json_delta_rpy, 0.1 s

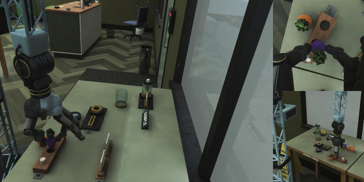R 350 -412 935, 6 1 -100, 98 18 6, 31, tips 0 -28 175, 30 104 172, 0 26 178, -30 104 172. Camera 521 -1028 1446, 18 87 -46, 98 -16 8

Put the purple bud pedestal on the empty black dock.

{"arm": {"position": {"x": 11.8, "y": 19.3, "z": 4.7}, "rotation": {"roll": 0.0, "pitch": -0.1, "yaw": 8.6}, "grip": 0.11}}
